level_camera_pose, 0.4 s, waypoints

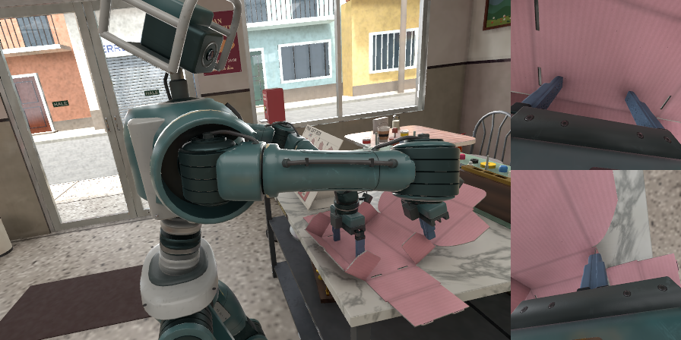R 409 444 688, 29 95 11, 18 6 -98, 0. L 219 515 773, 0 100 0, 28 0 -96, 110. Base. Camera 530, -3 30 95, 99 11 0
R602611422529595511518506402000 L555629443500600500528500404110 B500500500

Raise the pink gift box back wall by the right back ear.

R592610418524597508514505401000 L555632444500600501529501404110
